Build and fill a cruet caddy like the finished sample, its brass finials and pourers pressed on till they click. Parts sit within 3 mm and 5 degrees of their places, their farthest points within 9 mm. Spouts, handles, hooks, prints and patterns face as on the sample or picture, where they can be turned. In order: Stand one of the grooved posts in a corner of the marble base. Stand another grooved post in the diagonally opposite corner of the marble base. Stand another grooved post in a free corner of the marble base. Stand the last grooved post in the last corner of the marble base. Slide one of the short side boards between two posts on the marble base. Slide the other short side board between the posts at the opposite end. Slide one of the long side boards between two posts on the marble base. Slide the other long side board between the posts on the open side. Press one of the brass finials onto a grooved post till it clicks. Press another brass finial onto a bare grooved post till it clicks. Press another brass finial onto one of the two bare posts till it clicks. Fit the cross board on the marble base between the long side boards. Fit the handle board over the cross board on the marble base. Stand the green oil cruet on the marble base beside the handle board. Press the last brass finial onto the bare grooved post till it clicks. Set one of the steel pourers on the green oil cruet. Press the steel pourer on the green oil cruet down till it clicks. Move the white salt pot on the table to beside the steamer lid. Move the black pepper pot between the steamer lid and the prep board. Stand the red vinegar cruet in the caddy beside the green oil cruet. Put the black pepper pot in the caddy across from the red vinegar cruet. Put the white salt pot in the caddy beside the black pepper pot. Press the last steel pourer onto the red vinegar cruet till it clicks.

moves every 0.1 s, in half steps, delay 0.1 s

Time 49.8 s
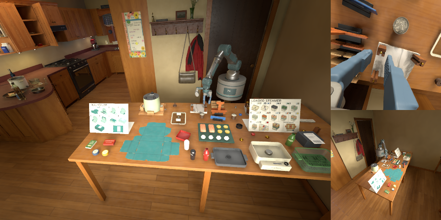C533 R594704588500600501402500520035e646576637

R502446502e500458498
R502450502e499462496
R504456501e497466496
R504462501e497468495
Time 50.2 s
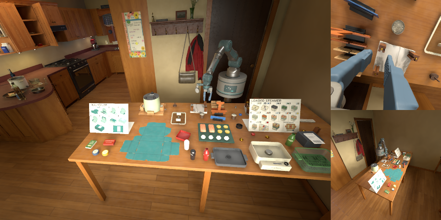C533 R594694588500600501402500520035e646566637

R502472502e494474491
hold
hold
hold
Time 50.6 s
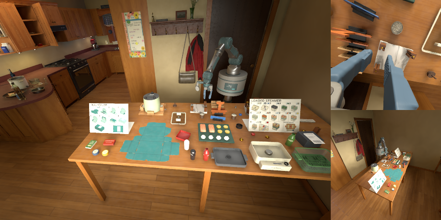C533 R594691588500600501402500520035e645562637

hold
hold
B501502500
B507508500
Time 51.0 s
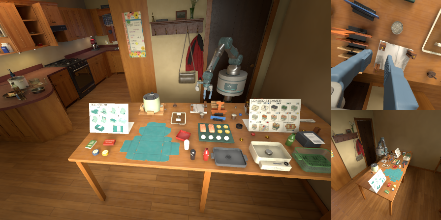C533 R594691588500600501402500520035e645562637

B516517500
B525528500
B533537500
B539543500
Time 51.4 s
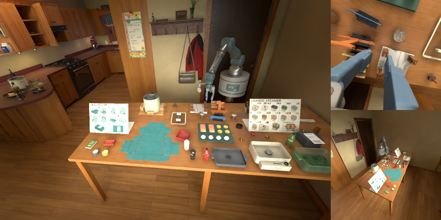C533 R599691578500600501402500520035e649562629

B542546500
B542547501
B540545501
R503496504 B536540500
